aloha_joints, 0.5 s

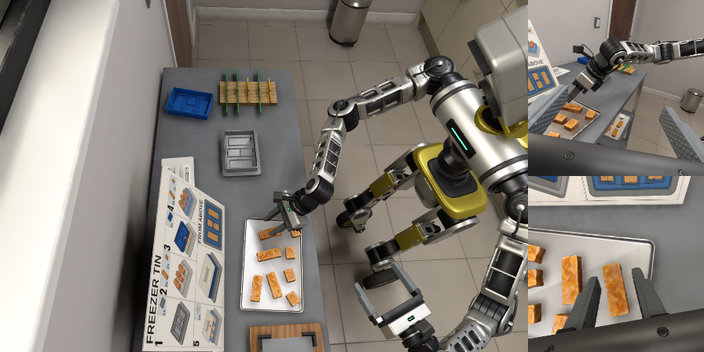R joints 68 3 -71 64 -147 75 57, 626 12 61, 58 1 -81, 2 -100 0, 38. L joints 24 41 7 88 123 -90 111, 452 261 221, 16 -99 -7, -99 -15 -8, 110. Torso joints 427. Base. Camera 827 335 1028, -21 -44 -87, -95 30 8
[0.412, 0.715, 0.119, 1.527, 2.153, -1.577, 1.945, 1.00, 1.190, 0.054, -1.245, 1.114, -2.558, 1.303, 1.002, 0.35, 0.427, 0.000, 0.000, 0.000]

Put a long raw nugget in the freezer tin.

[0.411, 0.714, 0.119, 1.526, 2.152, -1.577, 1.943, 1.00, 1.194, 0.038, -1.273, 1.092, -2.543, 1.287, 1.019, 0.35, 0.427, 0.000, 0.000, 0.000]
